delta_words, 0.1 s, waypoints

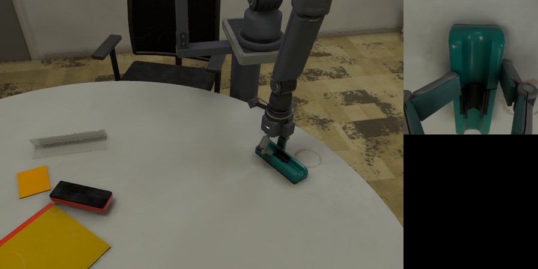R 195 722 777, 0 100 0, 78 0 63, 62. Camera 744, 0 64 76, 100 0 0

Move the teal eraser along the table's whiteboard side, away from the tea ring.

R right 16 down 1 near 17 cw 3 close 2
